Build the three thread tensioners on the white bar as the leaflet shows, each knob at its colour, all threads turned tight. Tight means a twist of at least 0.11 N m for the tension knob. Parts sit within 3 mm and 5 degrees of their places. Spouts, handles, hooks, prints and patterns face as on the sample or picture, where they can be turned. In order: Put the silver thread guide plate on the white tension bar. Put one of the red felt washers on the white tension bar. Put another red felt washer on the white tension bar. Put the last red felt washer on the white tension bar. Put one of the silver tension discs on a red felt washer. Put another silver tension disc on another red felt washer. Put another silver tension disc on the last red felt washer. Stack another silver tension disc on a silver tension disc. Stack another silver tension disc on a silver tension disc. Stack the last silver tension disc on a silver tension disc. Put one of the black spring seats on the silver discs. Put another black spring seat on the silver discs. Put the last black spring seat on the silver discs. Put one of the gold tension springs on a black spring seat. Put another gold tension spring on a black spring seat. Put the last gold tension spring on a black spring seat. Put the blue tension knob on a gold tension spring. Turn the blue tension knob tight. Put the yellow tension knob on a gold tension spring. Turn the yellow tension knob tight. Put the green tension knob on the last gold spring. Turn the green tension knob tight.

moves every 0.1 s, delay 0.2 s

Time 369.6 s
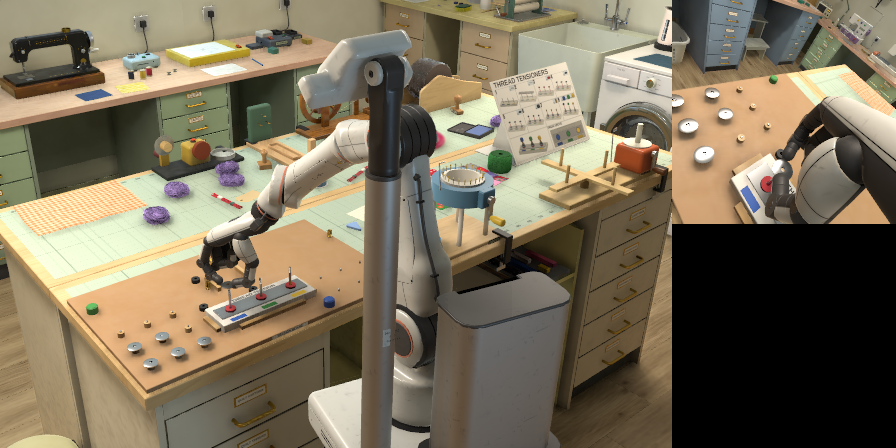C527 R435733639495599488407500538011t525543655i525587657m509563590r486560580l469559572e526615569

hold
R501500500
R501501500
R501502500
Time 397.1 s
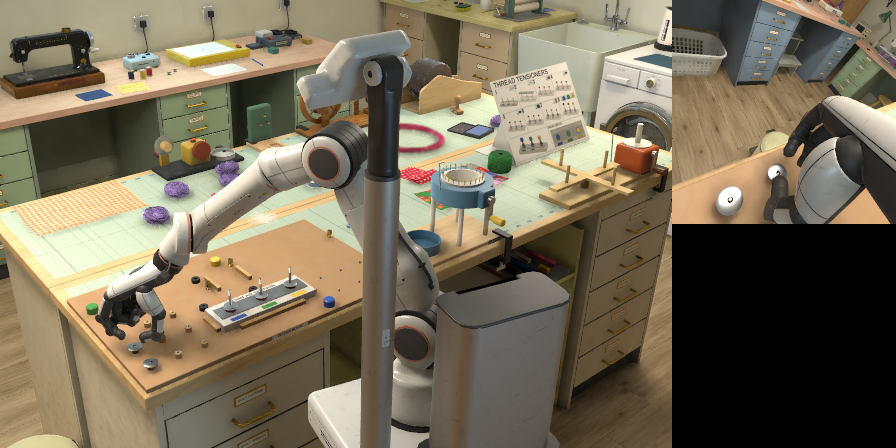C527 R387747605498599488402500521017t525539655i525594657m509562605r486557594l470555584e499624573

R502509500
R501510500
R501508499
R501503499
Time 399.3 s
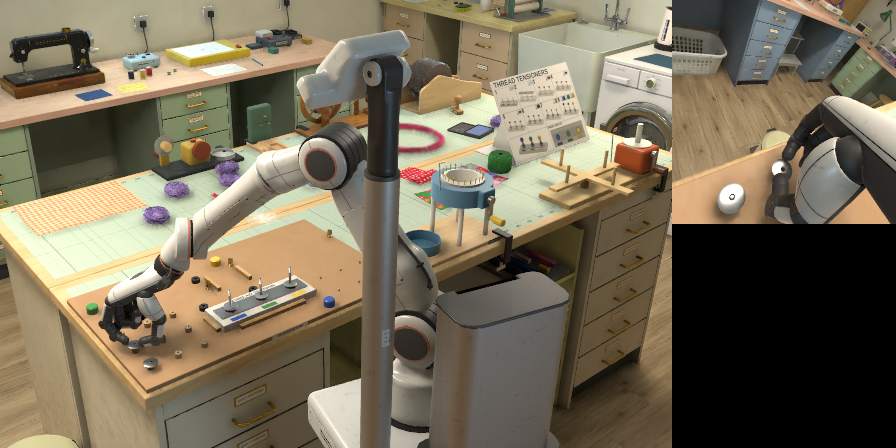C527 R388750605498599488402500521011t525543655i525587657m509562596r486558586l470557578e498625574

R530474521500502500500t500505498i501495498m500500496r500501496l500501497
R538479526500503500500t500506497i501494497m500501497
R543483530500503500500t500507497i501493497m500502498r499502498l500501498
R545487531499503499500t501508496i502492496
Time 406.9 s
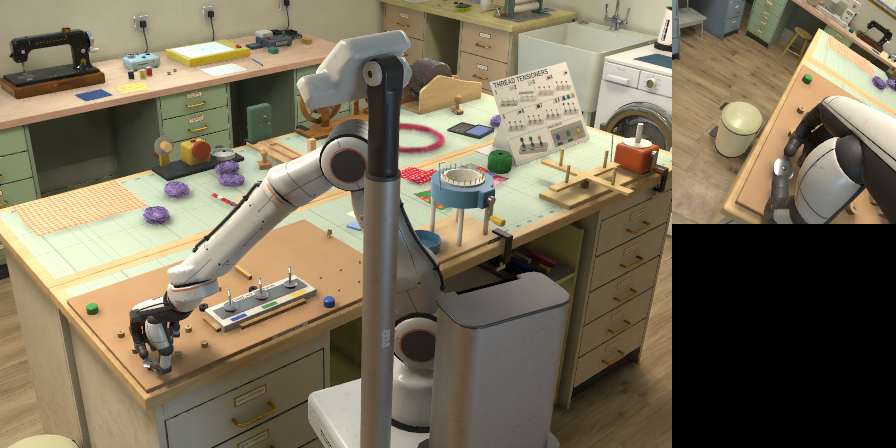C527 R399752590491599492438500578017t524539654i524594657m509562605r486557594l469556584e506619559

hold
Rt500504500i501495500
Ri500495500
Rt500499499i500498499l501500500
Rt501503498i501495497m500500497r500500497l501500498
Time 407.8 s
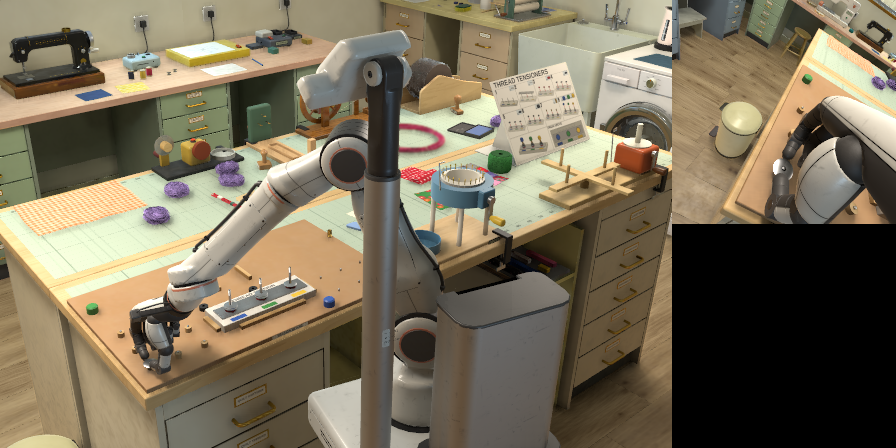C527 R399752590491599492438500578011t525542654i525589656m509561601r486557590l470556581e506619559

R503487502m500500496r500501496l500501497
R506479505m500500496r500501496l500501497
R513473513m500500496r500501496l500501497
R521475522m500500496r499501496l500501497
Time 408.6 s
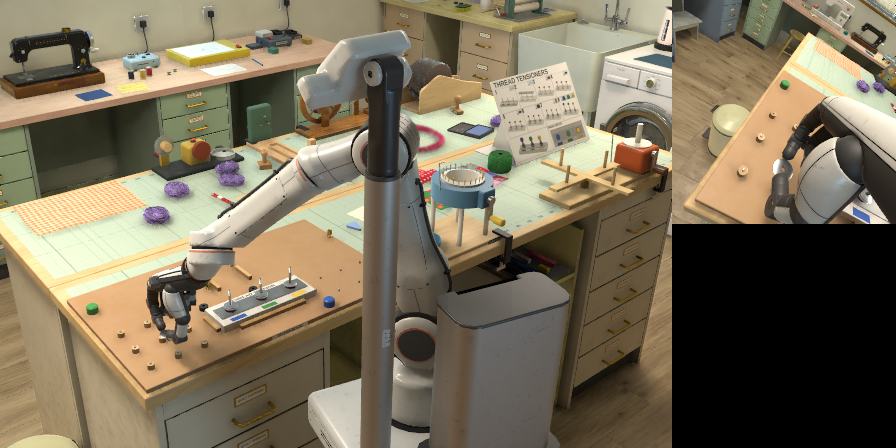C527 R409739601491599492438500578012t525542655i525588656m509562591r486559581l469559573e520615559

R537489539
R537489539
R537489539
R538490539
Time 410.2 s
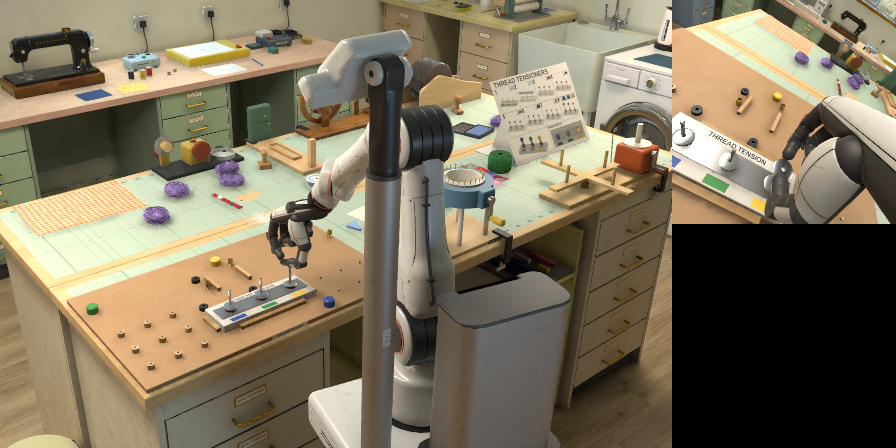C527 R468732665490599491438500578012t525542655i525588656m509563589r486561580l469559572e533613565

hold
hold
hold
R500500499
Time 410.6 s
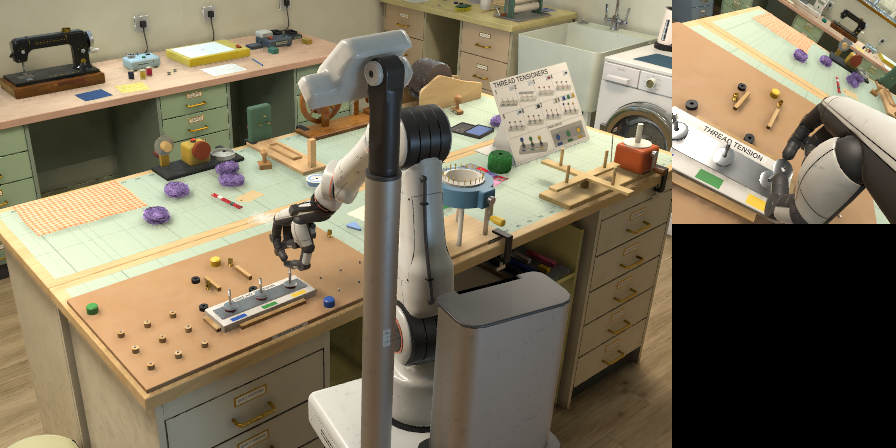C527 R469734666490599492438500578012t525542655i525588656m509563589r486561580l469559572e533614567

R500501499
R500503499
R501505499
R501510499
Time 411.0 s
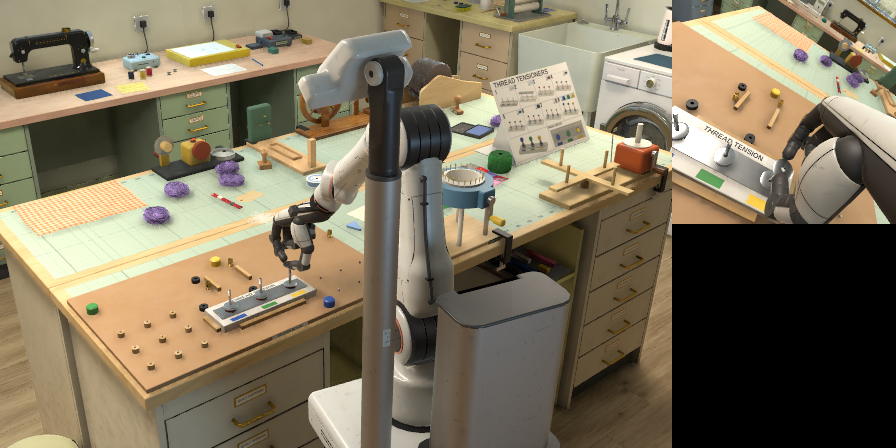C527 R469734666491599492438500578012t525542655i525588656m509563589r486561580l469559572e533614567

R501516499t500510496
R501521499
R501523499
R501516499
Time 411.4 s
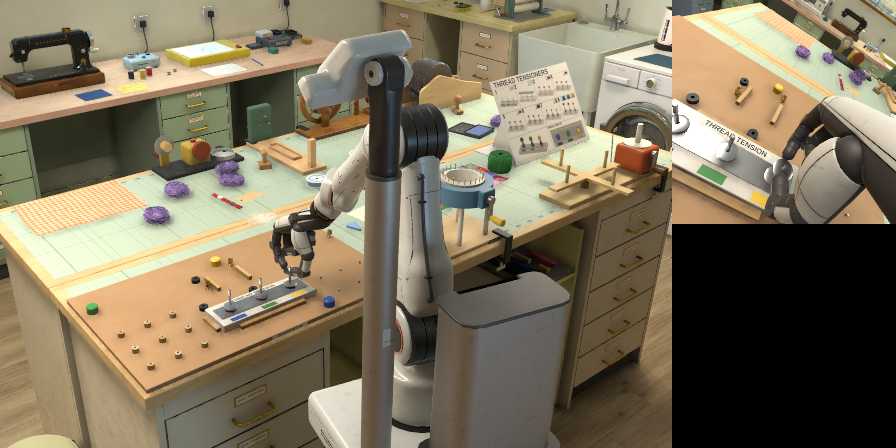C527 R469740665491599492438500578012t525542655i525588656m509563589r486561580l469559572e532614570

R501509499
hold
hold
hold
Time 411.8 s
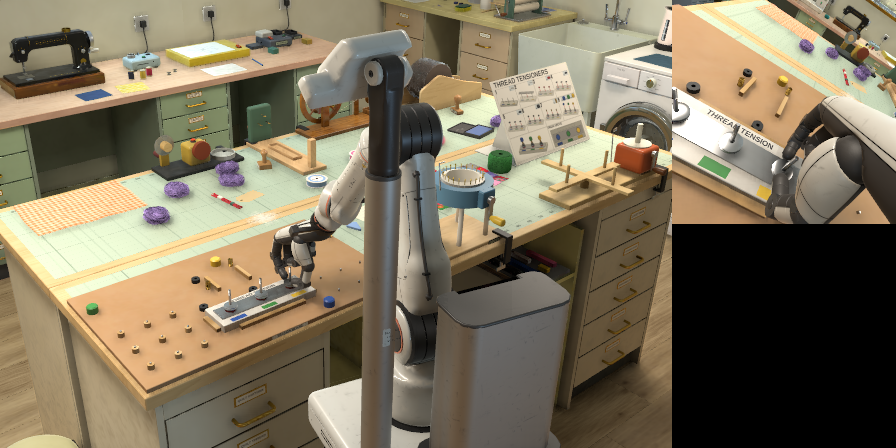C527 R469747665491599492438501578012t524542655i525588657m509563589r486561580l469559572e530615574

Rt500505498i501495498
R501498500t500499500i500499500
R501494500i500501500
R500489500t500498500i500502500
R497480500500501500500i500504500m500500502r500499501l500499501
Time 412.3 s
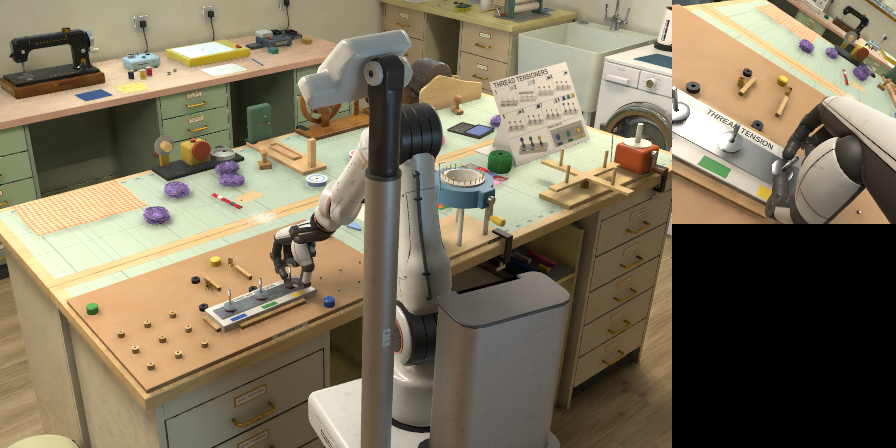C527 R469746665491599492438500578012t524542655i525588657m509563589r486561580l469559572e530615574

R492472501500502500500t500499500m500499508r500500505l500498505
R481470504500504500500m500497510r500498505l500498504
R472478506500506500500t500501500m500499510r500498509l501498508
R466490508500507500500m500500507r500498507
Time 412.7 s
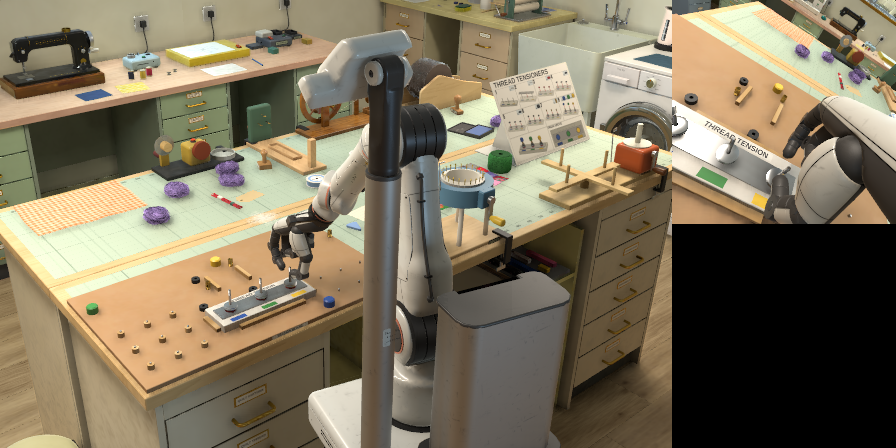C527 R468738666490599492439500580016t524540655i525592657m509563592r486560582l469558574e532614570

R463499509500507500500m500501505r500499506l501499506
R462504508500508501500
R463506508501508501500r500500502
R464507508501508501500m500500501
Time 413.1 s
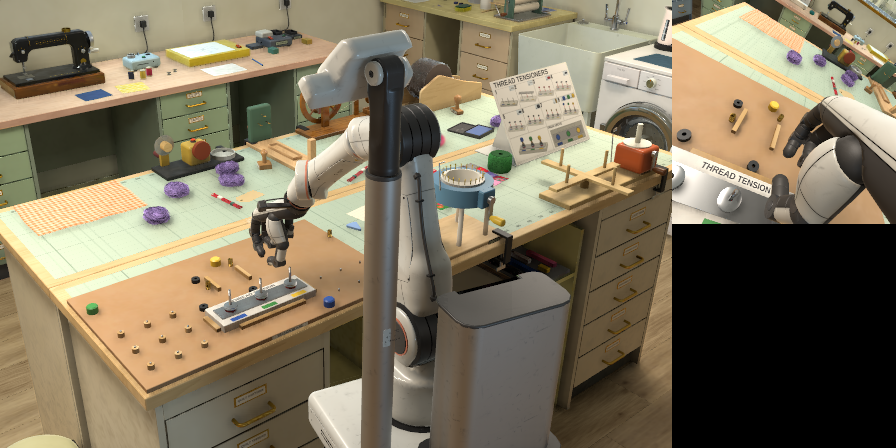C527 R456733669490599493446501584014t524541655i525592657m509562603r486557591l469556582e527615572

R462508509500508501500r500500501
R460508509500509501500
R459509510501509500500
R455511510501510500500
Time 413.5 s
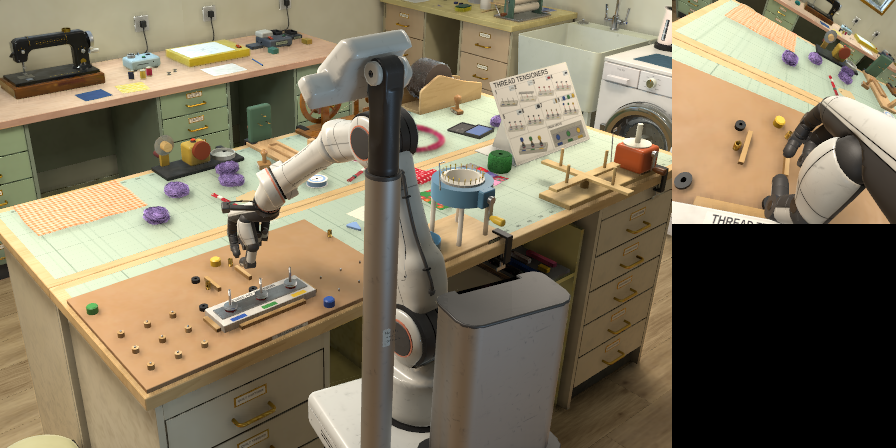C527 R437737673489599494458501591014t524541655i525592657m509562605r486557593l470555584e518619579

R456513510501510501500
R461515509501508501500
R472515507501506501500
R484513504501504501500
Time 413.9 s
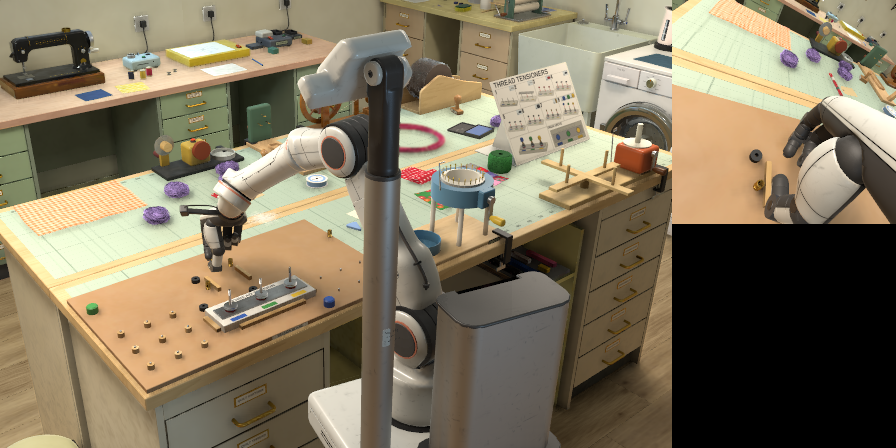C527 R420741677489599495469501595014t524541655i525593657m509562605r486557593l470555584e504627587

R494509502
R499504501501501501500
hold
hold
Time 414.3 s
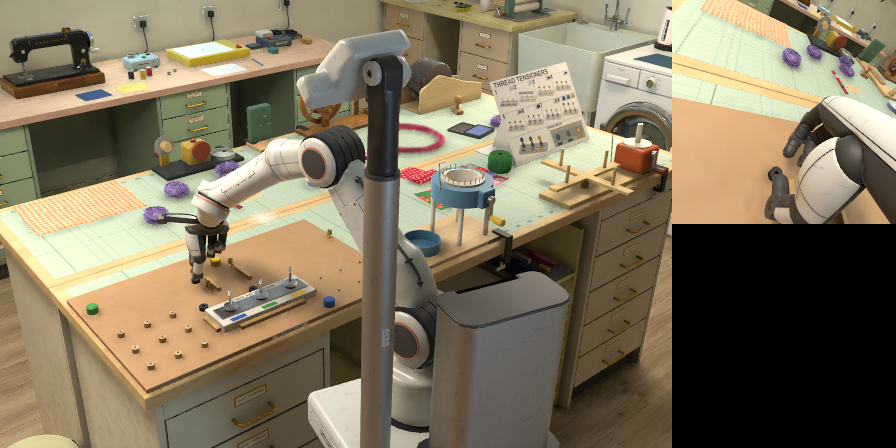C527 R408748680488599496476501597014t524541655i525593657m509562605r486557593l470555584e497633591

hold
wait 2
R502499499
hold
hold
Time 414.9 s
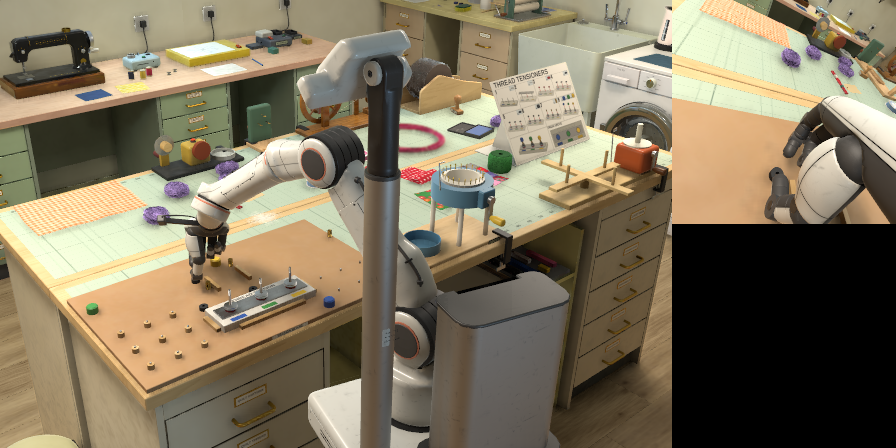C527 R408748680488599497477500597014t524541655i525593657m509562605r486557593l470555584e497633591

hold
R502502500i500499500
R502506500t500504498i500495498m500500499r500500499l500500499
R502511499t500502500i500498500m500500501r500500501l500500501
R502513499t500504499i500496499m500500499r500500499l500500499
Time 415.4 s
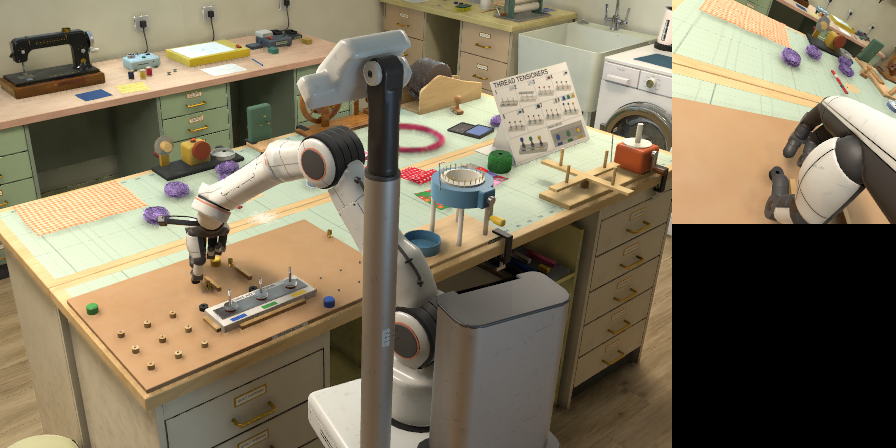C527 R409749680488599497477500597014t524542655i525592657m509562605r486557593l470555584e497633591

R501509500t500499501i500500501m500500501r500500501l501500501
R501503500500500500500
hold
hold
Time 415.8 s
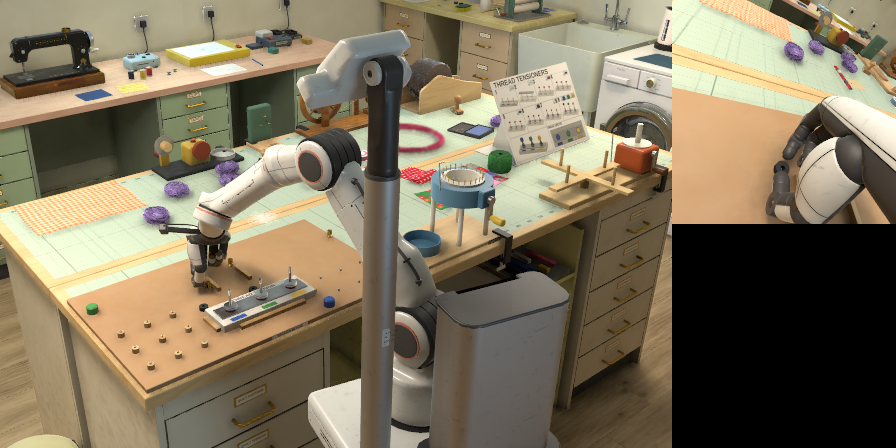C527 R409754680488599497477500597010t524544654i525589657m509561605r486557593l470555584e495634592

hold
Rt500505500i500494500
hold
Rt500505500i501494500
Rt500503500i501494500
Ri501494500
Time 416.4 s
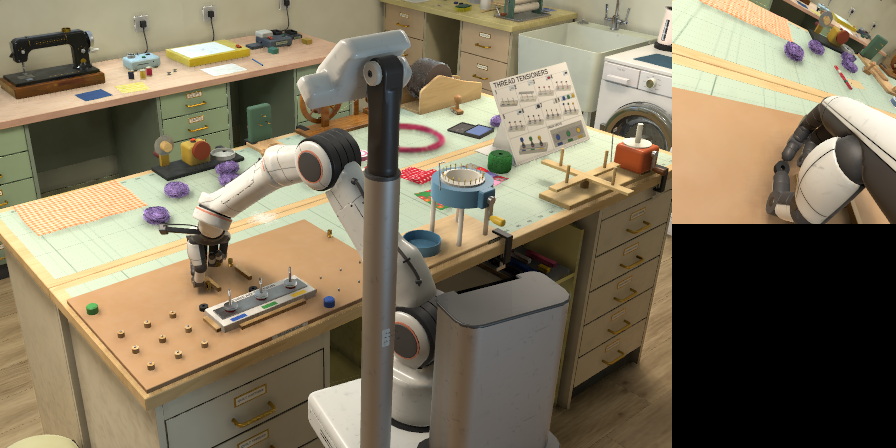C527 R409754680488599497477500597005t524547655i525585657m509561606r486557594l470555585e495634592

Rt500500498i500497498m500500499r500500499l500500499
Rt501505497i501495496m500500496r500500496l500501497
Rt501509495i501492494m500499495l501500496
R501497500m500500495r500500496l501501496
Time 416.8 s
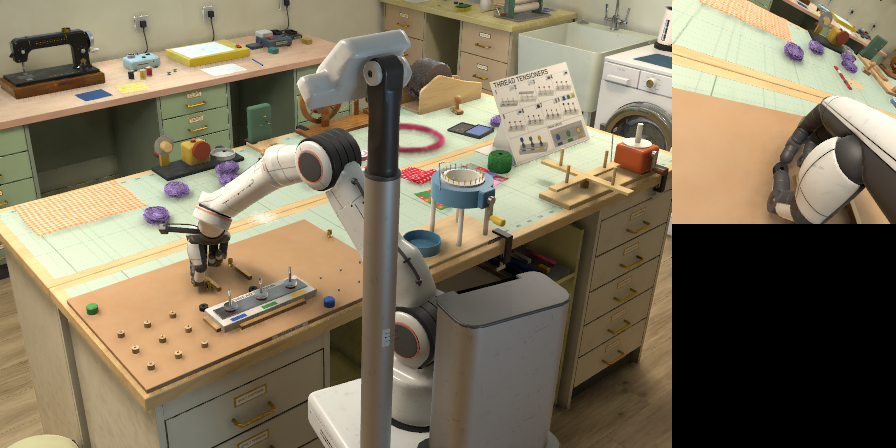C527 R409754680488599497477500597004t524547655i526582658m509561605r486557594l470555585e495634592

R501494500t502511496i502490496m500500495r500500496l501501496
R502487498m500500495r500500496l501501496
R504477496m500500496r500501496l500501497
R508469490500499500500t501511495m500500496r499501496l500500497
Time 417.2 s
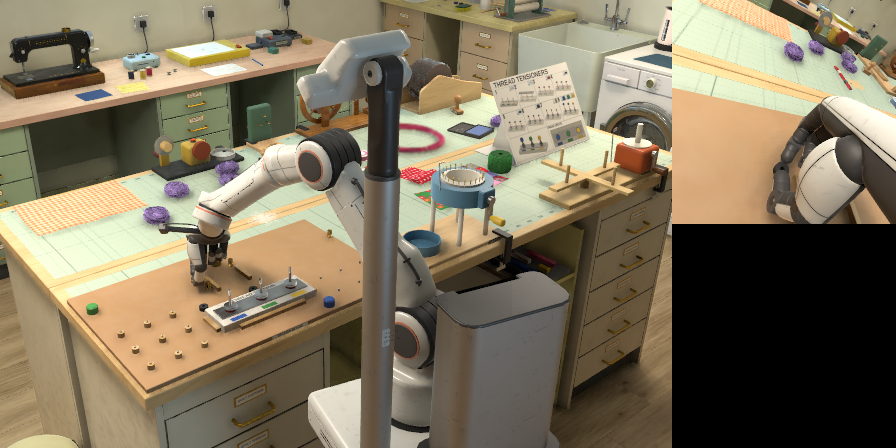C527 R409754680488599497477500597004t524546655i526582656m509561600r486557589l470556580e495634592

R514468481m500500496r499501496l500501497
R520471471500498500500m500501496r499501496l500501497
R525476464500497500500
R528481460m500502498r500502498l500501498
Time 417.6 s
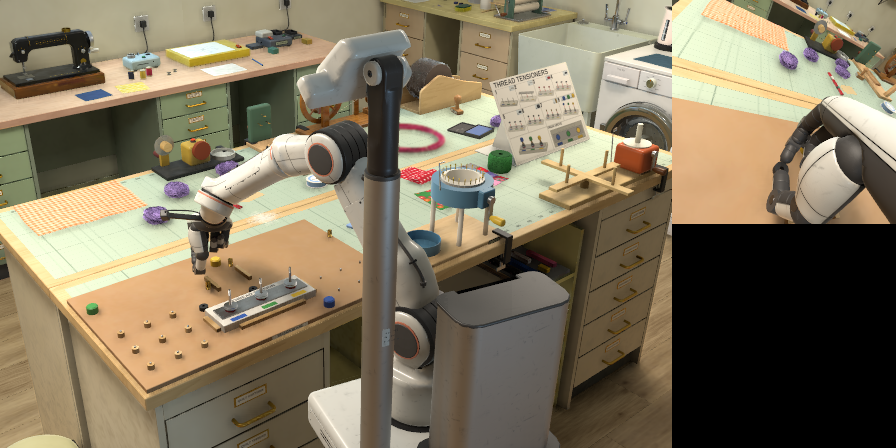C527 R411743677488599497476500597003t525547655i526582657m509561594r486558584l470557576e501628586

R529484458499498499500
R530486457498497499500
R531489457498497499500m500501499r499502499
R528494461499497499500
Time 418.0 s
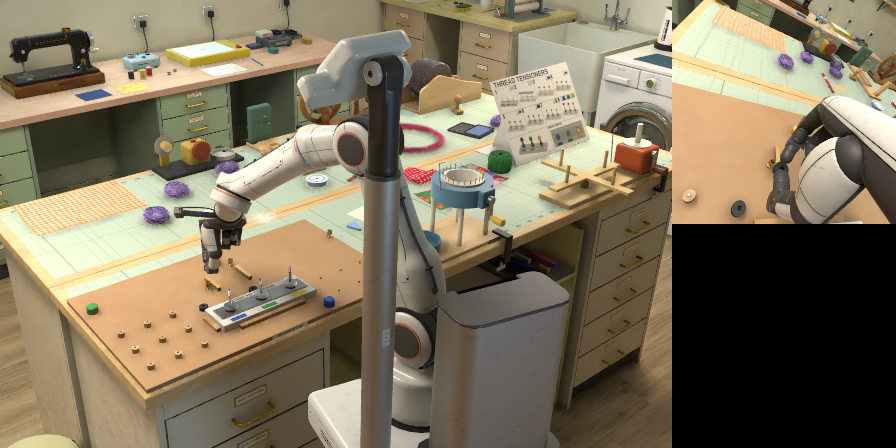C527 R423732659487599498473499596004t525547655i526582658m509564590r486560580l469559572e515618573

R523500466499497499500
R516506476
R509509487
R504508494
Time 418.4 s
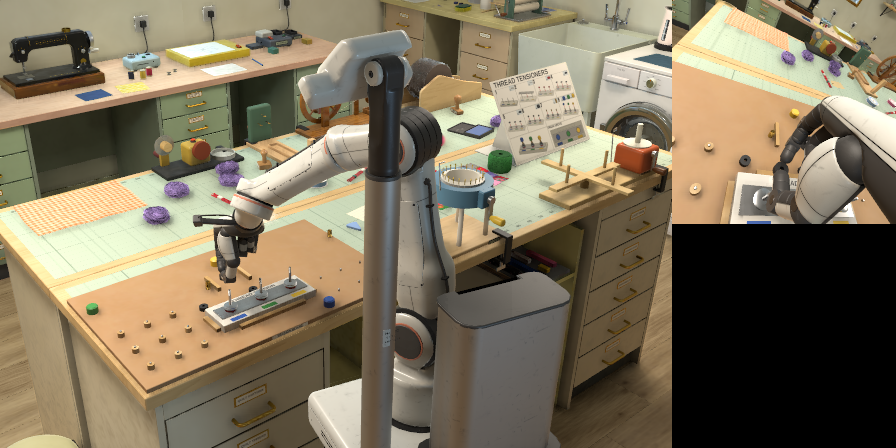C527 R434729643488599497469499595005t525547655i526582658m509564589r485561579l469559572e529613561

R502504498
hold
hold
R501499500
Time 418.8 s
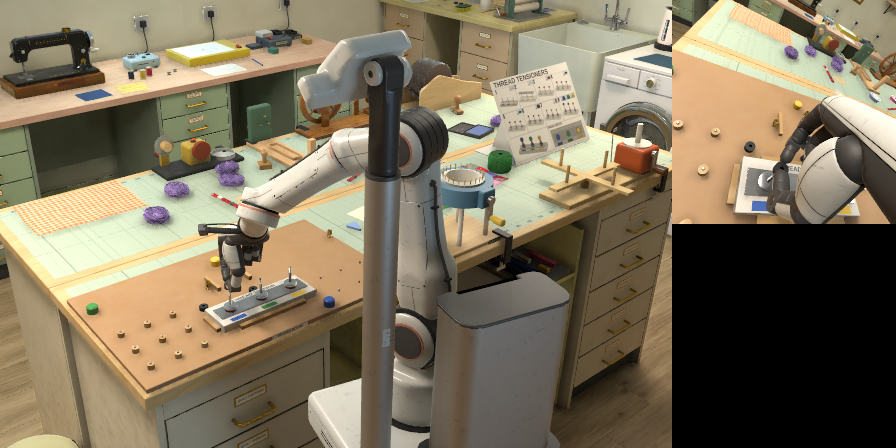C527 R436732639488599496469500595005t525547655i526582658m509564589r485561579l469559572e530613560

hold
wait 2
R500499500
hold
hold
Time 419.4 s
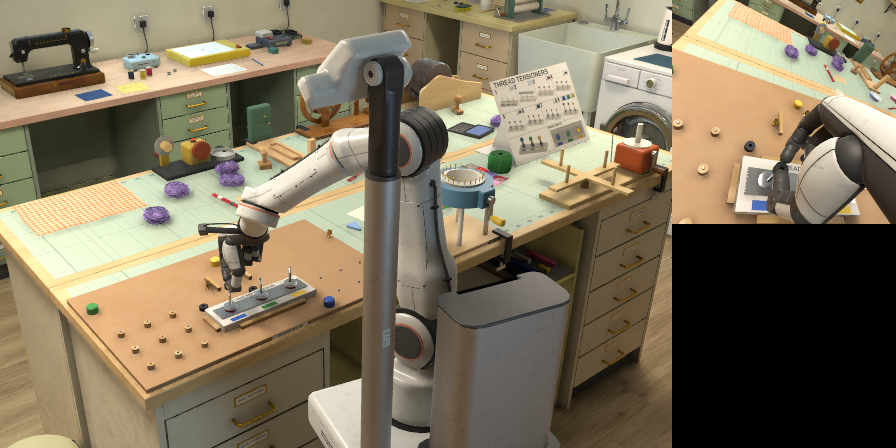C527 R436732639488599496469500595005t525547655i526582658m509564589r485561579l469559572e530613560

hold
R501500500
R501502500
R501503501
R501505500
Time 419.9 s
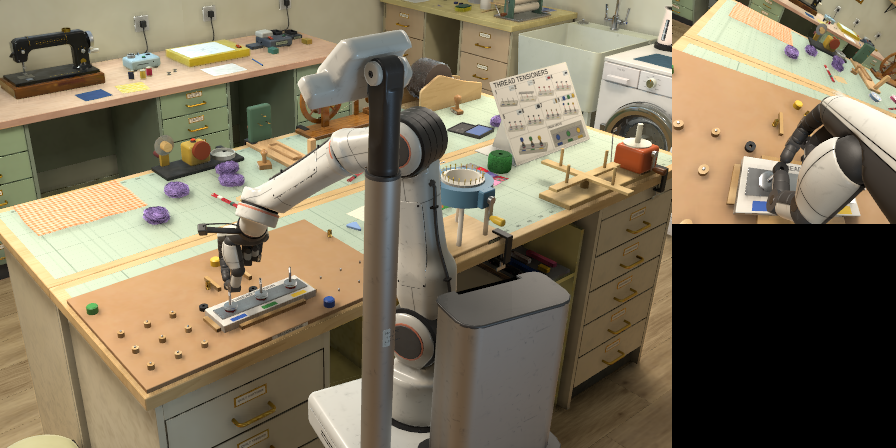C527 R436732639489599496469500595005t525547655i526582658m509564589r485561579l469559572e530613560

R501509500
R501513499
R501518499
R501521499
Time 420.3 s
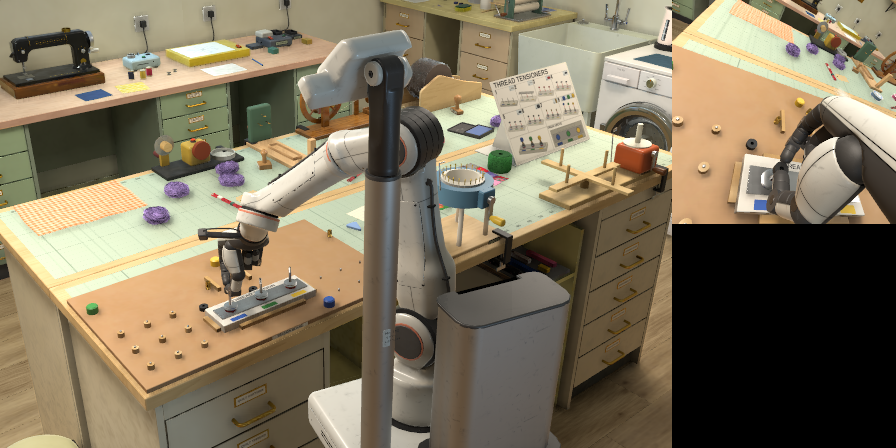C527 R436736639489599496469500595005t525547655i526582658m509564589r485561579l469559572e528613561

R501516500
R501509500
hold
hold
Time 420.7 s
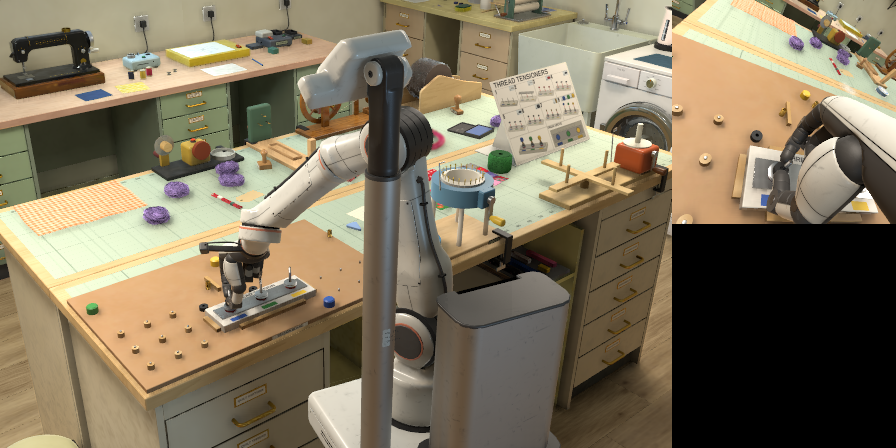C527 R436744639489599496469501595005t525547655i526582658m509564589r485561579l469559572e524614564

hold
Rt501508497i501492496
R501498500t500503499i500497499
R501494500t500499500i500501500
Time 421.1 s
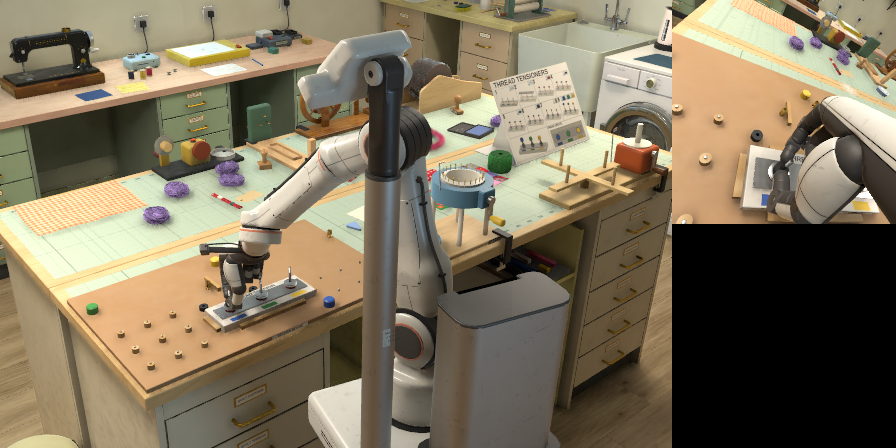C527 R436744639488599496469500595005t525547655i526582658m509564589r485561579l469559572e524614564

R501489500t500498500i500502500
R499480500500501500500t500497500i500503500
R497474502500503500500t500495500i499507500m500498505r500499502l500499502
R492475504500508500500t500497500i499507499m500499508r500497509l501497508
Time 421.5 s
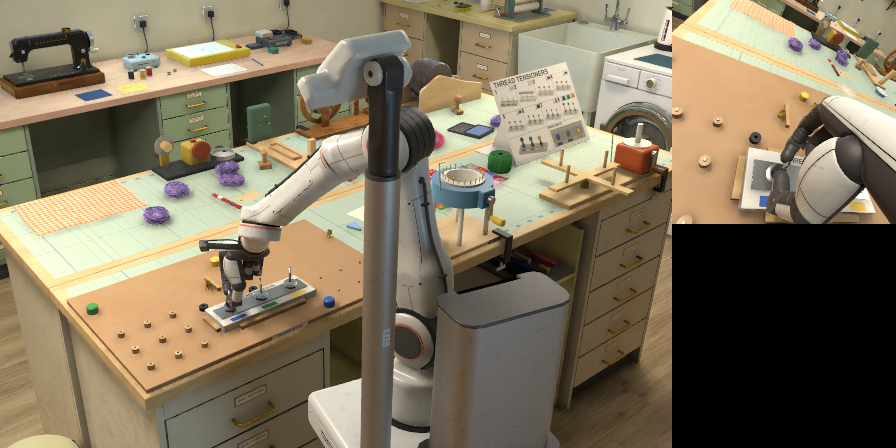C527 R436741639488599496469500595007t524546655i526583658m509564589r485561579l469559572e525614563

R487482507500512500500t500499500i499504499m500499508r500498506l501498505
R482496509500515500500m499500509r501496506l502497505
R480509510500518500500m499499507r501498505l501498504
R478519510500519500500m500499505r500498504
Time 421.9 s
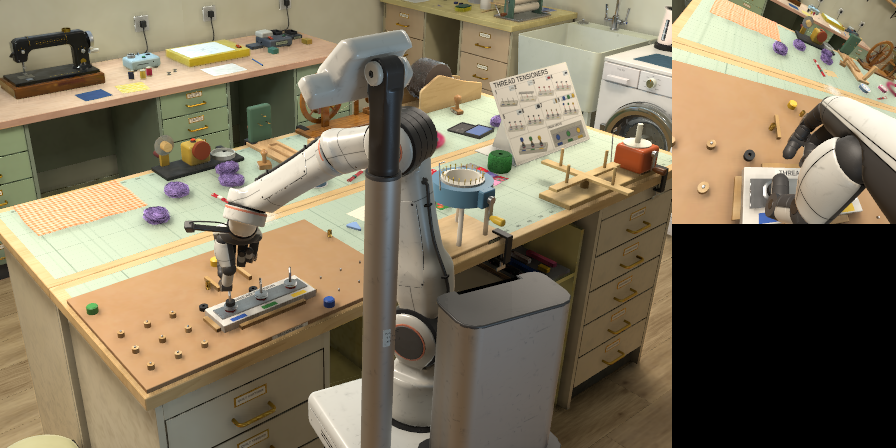C527 R431732642488599498482500598013t524542655i525590657m509563598r486558587l469556578e526614562

R479522510500518500500m500500503r500500503l500500502
R483524509500516500500r500501502l500501502
R487523507500512500500m500500502r500501502
R492519504501507500500m500500501l500501502
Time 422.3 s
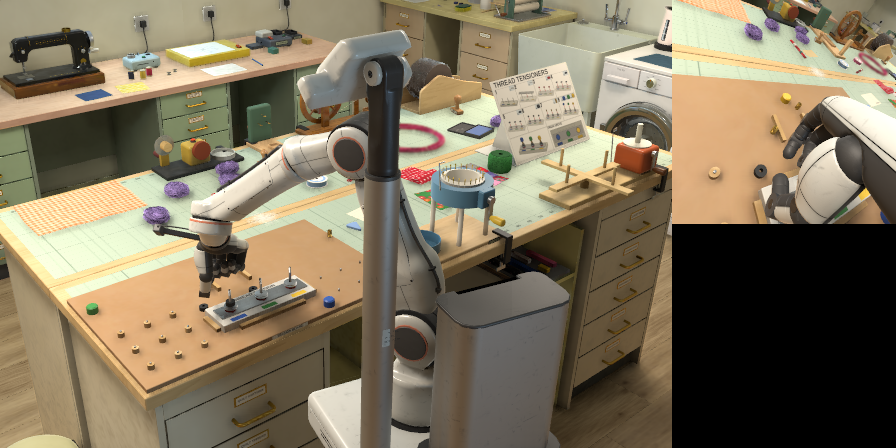C527 R422740646488599500510501599012t524543655i524591657m509562604r486556592l470555582e510619569

R497513502501504500500
R500505500
hold
hold
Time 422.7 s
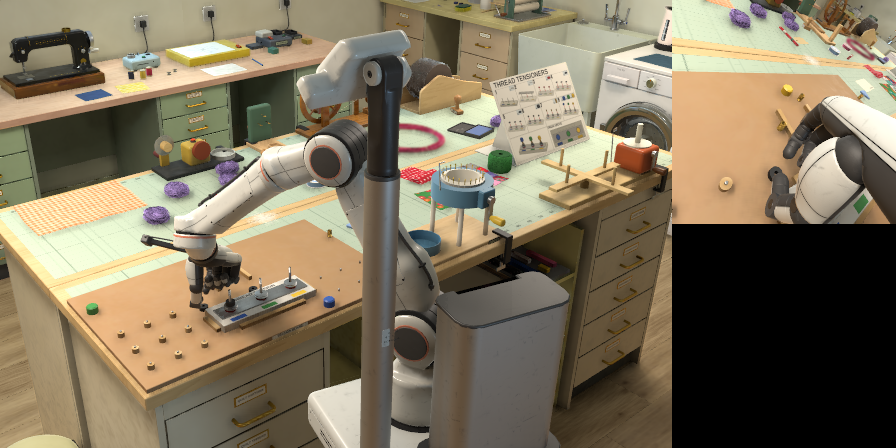C527 R419748648489599502520500598012t524543655i524591657m509561605r486557593l469556585e500624573

hold
R501503500
R501507500
R501511499
R501512499
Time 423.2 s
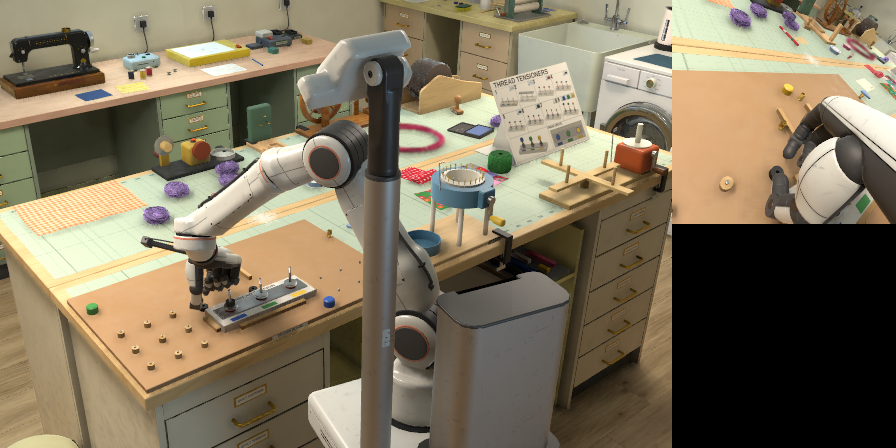C527 R419749648489599502520500598012t524543655i524591657m509561605r486557593l469556585e500624574

R502510499
R502504500
hold
hold
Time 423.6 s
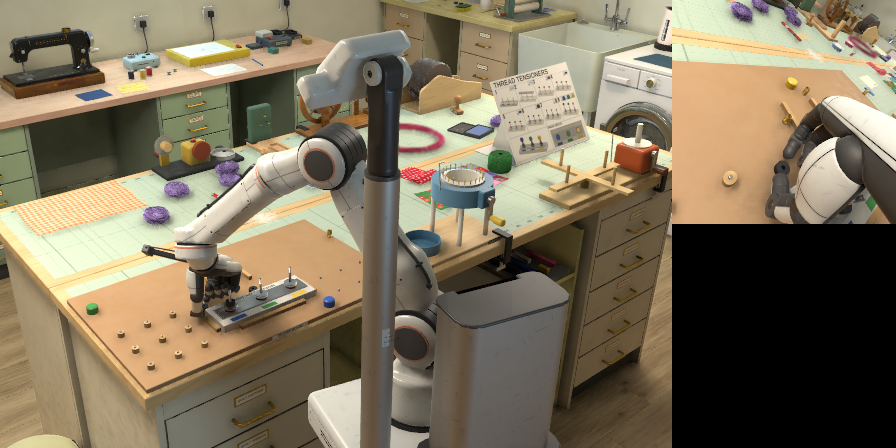C527 R419754648489599502520500598012t524543655i524591657m509561605r486557593l469556585e497626575

hold
Rt500505500i501495500
hold
Ri501494500
Rt500503500i500494500
Ri500494500
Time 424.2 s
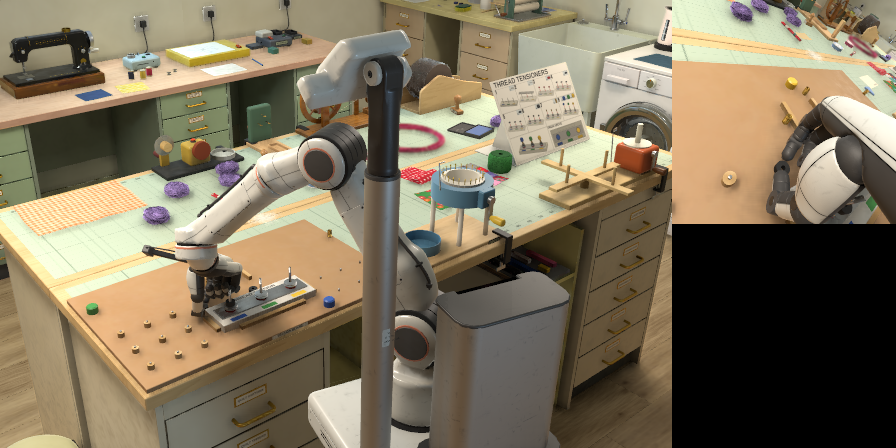C527 R419754648489599502520500598006t524547655i525586657m509561605r486557593l469556585e497626575

Rt500499500i500498500
R501500499t500502498i501496498m500500499l501500499
Rt501506496i502493495m500500496r500501496l501500496
Rt501510495i502491494m500500495r500500496
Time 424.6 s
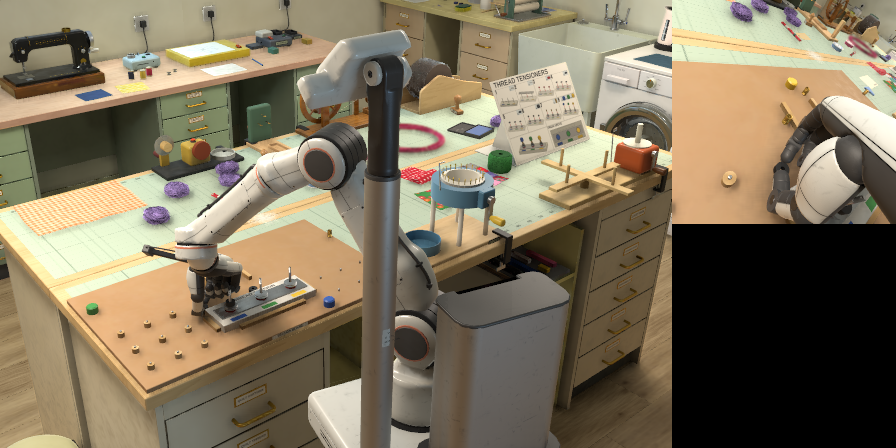C527 R419754648489599502520500598004t524547655i525583658m509561605r486557593l469556585e497626575

Ri501491495m500500495r500500496l501501496
R501497500t501511496i501490496m500500495r500500496l501501496
R501494500m500500496r500500496
R502487500i502490495m500500496r500501496l500501497
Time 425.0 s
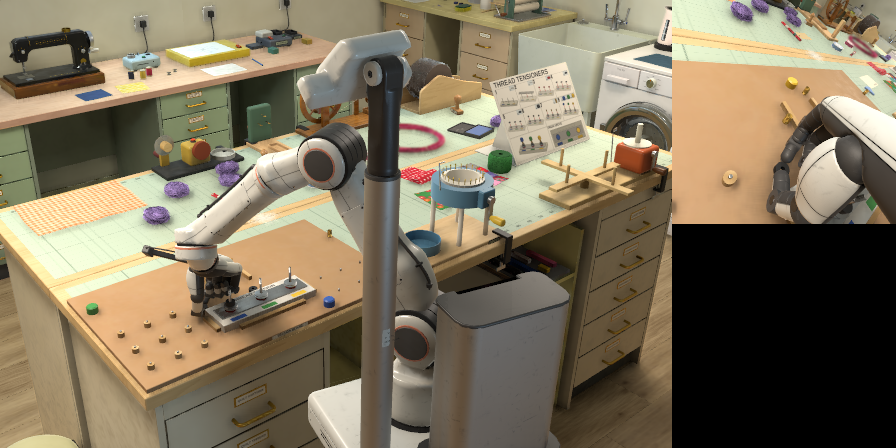C527 R419754648489599502520500598004t525547655i526582657m509562599r486557589l470556580e497626575

R505477500500499501500t501511495m500500496r499501496l500501497
R511468501500497500500m500500496r499501496l500501497
R519463502500495500500m500501496r499501497l500501497
R528464504500492500500
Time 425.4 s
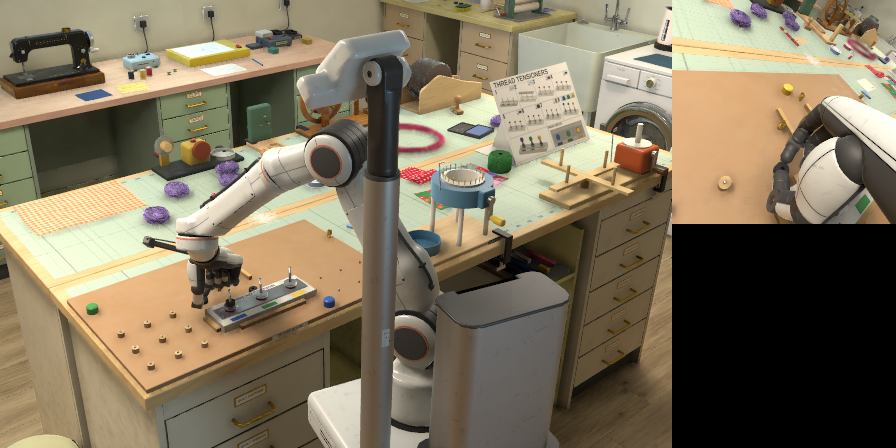C527 R420747648488599502519500598004t525547655i526582657m509562593r486558583l470558575e500624573

R538469504499490500500m500502498r500502498l500501498
R545475505500488500500
R547483506500487500500
R544492505500487500500r499502499
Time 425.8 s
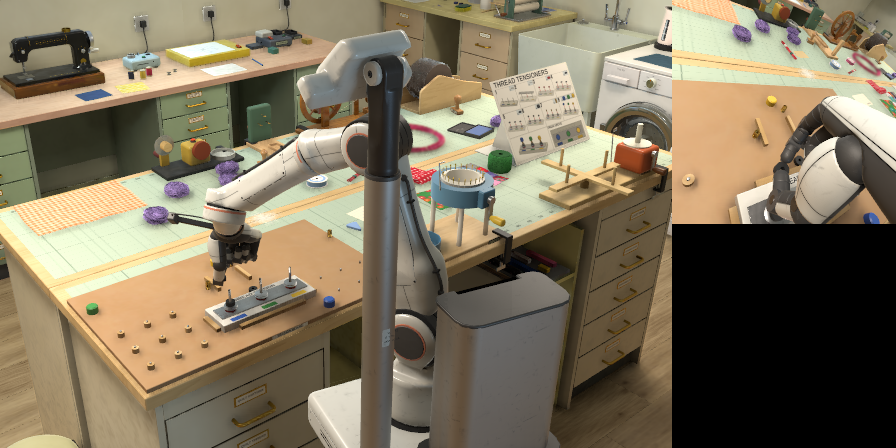C527 R431734649488599501508500600004t525547655i526582657m509563590r486559581l469559573e516617567

R538500505500490500500
R527505503500493499500
R515507502500496499500
R506506501
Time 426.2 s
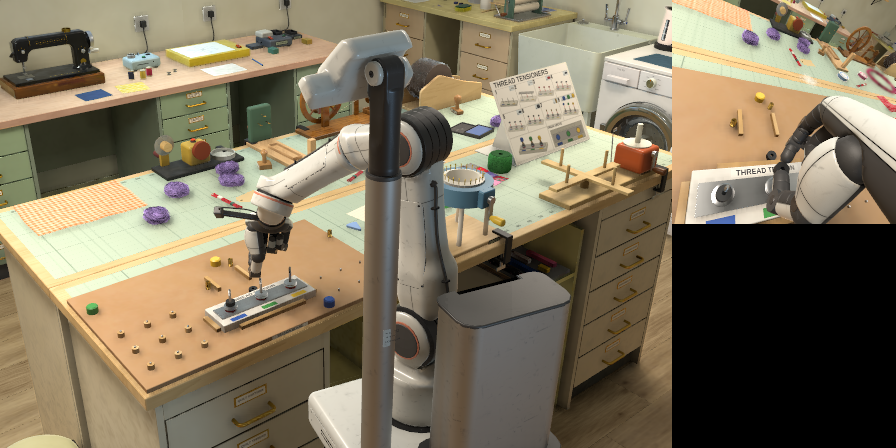C527 R449730652487599498489500599005t525547655i526582657m509564589r485561579l469560572e532613560

R502504500500500500500
hold
R501499499
hold
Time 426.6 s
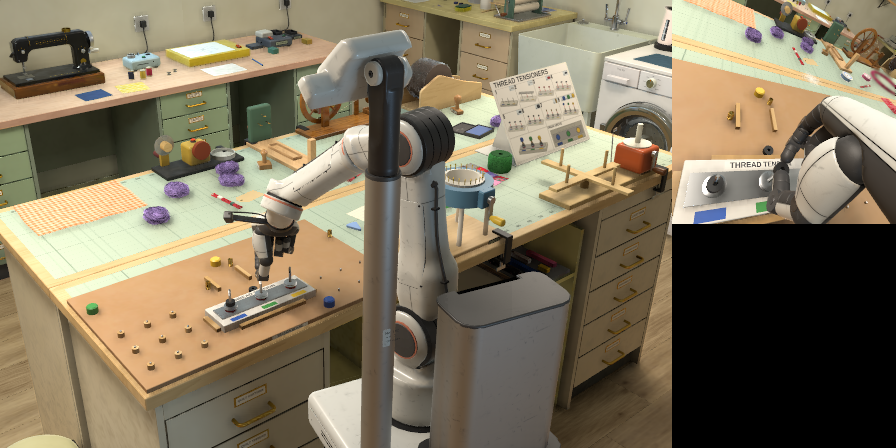C527 R453733652488599498485500599005t525547655i526582657m509564589r485561579l469560572e533613559

R501499500
R501500501
R501502500
R500504500
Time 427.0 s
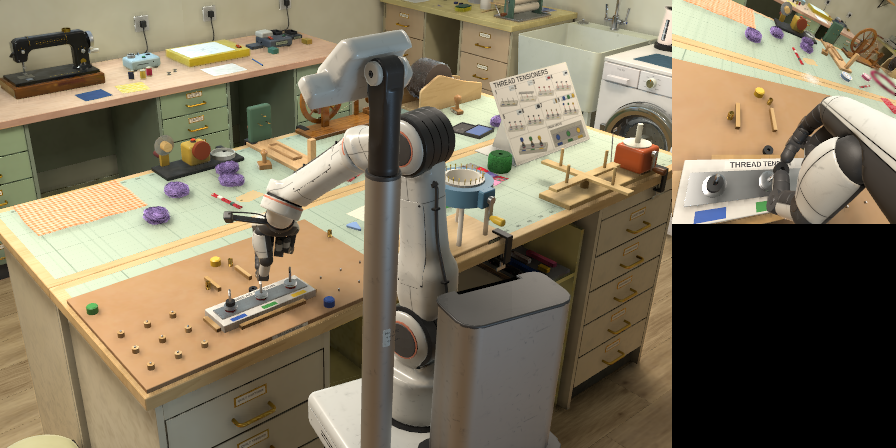C527 R453732652488599498486500599005t525547655i526582657m509564589r485561579l469560572e533613559

R500507500
R501511499
R501517499
R501521499
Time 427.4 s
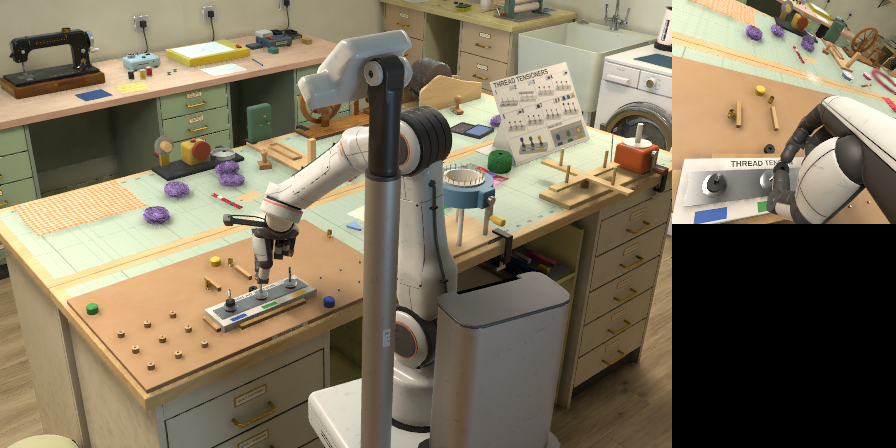C527 R453735652488599498486500599005t525547655i526582657m509564589r485561579l469560572e531613560

R501519499
R501511499
R501504499
hold
